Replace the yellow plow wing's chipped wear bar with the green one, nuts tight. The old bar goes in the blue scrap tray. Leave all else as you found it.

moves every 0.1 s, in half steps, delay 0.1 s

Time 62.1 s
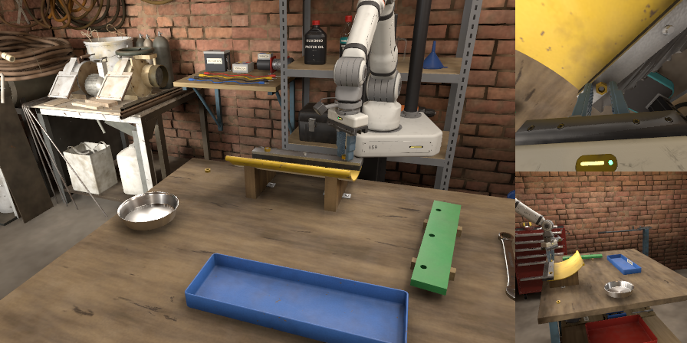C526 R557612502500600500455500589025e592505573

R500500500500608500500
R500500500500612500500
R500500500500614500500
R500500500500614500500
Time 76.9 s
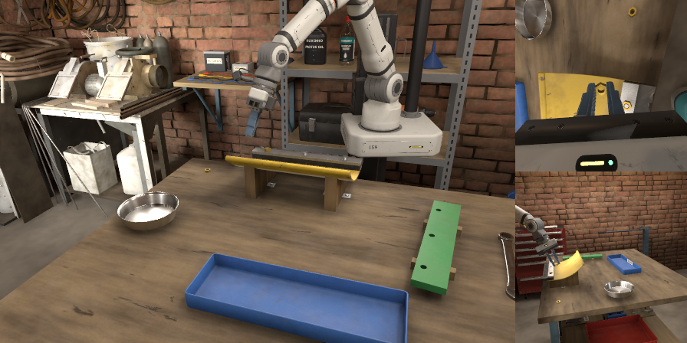C526 R484599520467591474524534591016e571507586

R426520529513526475500
R439528525515522472500
R445536521515522472500
R454546521516522470500
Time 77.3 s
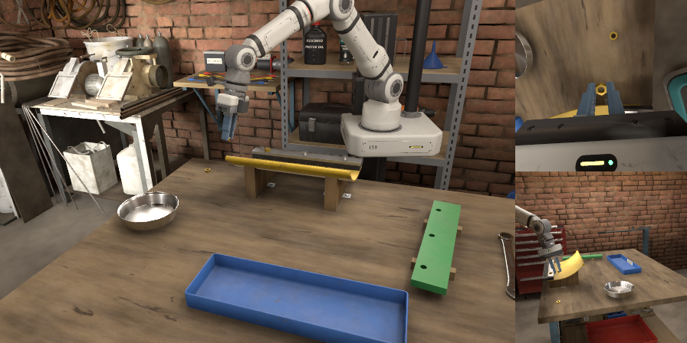C526 R471605525482598488544519587016e556520581

R461556518517520471500
R473570512515516476500
R483574508510512483500
R494548504506506492500
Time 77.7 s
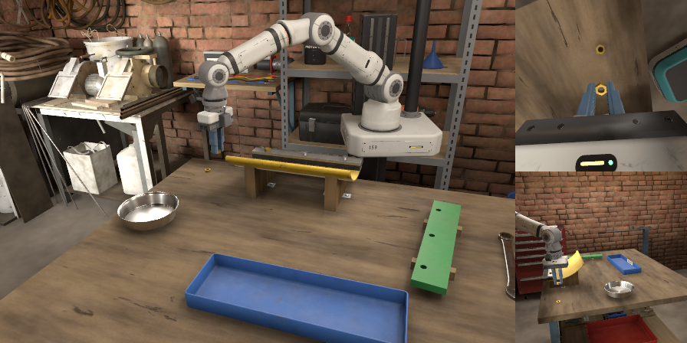C526 R464619528499600499557502582016e543537576

R499518502
hold
hold
R498520499
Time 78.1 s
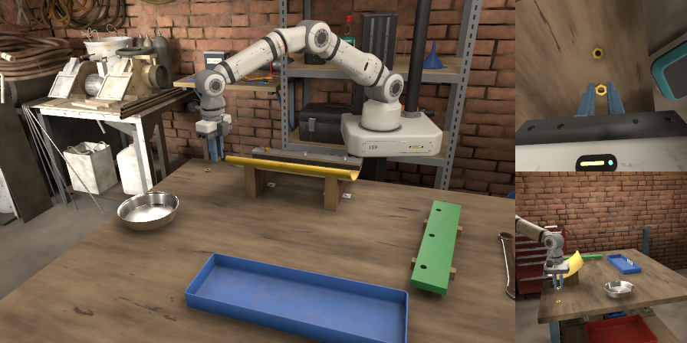C526 R464621529500600500557500582016e542539575

R498540499
R500550500
R500542500
R500534500
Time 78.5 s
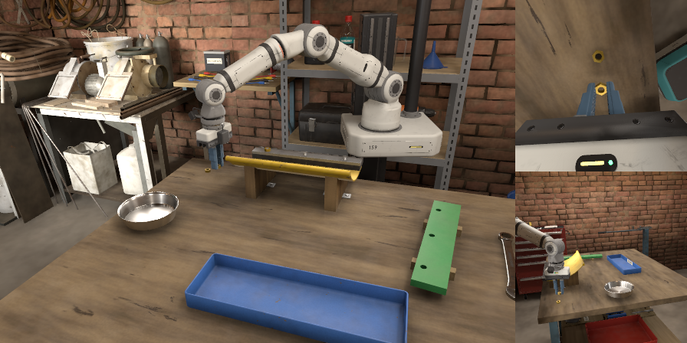C526 R464629528500600500557500582016e540542574

R500526500
R500516500
hold
R500502500
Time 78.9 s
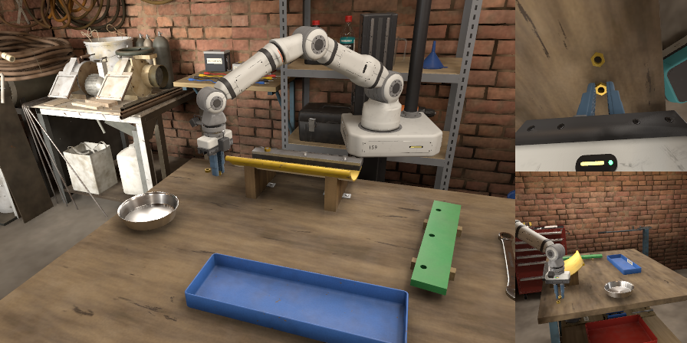C526 R464633528500600500557500582016e539543574

hold
hold
R500500500500500500510
R500500500500500500509
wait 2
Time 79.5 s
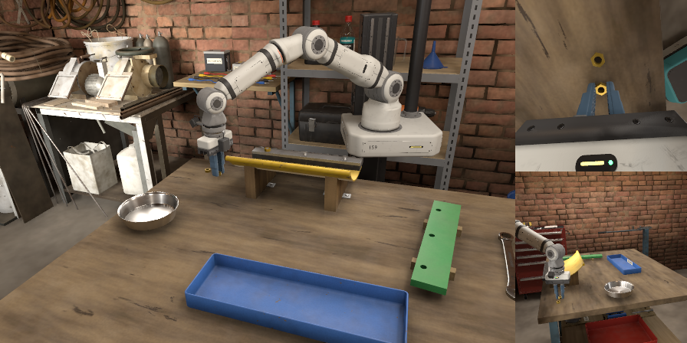C526 R464634528500600500557500582025e539543574

hold
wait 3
R500462500
R500424500499500502500
R501402498493504510500
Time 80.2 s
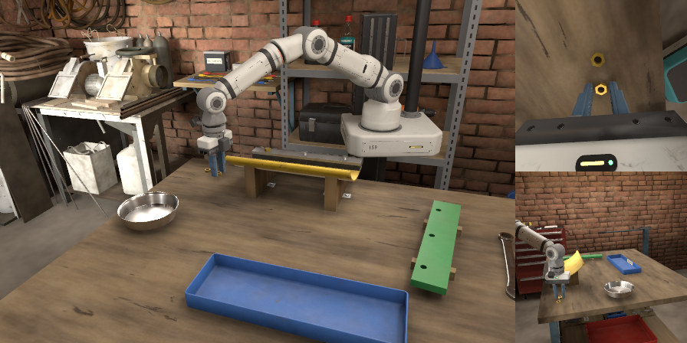C526 R464629528500600500557500582025e541540575

R503408497487508520500
R510414493482512527500
R523420493479516528500
R549428489483518519500
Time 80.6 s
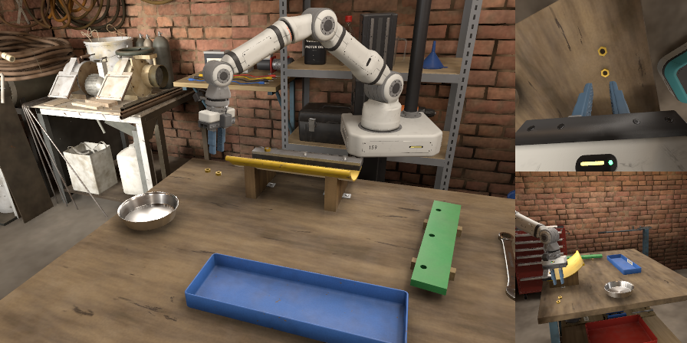C526 R465610527485598491561517577025e552523581

R577434488489520506500
R600456485493522495500
R609482485498522486500
R603502489508518477500
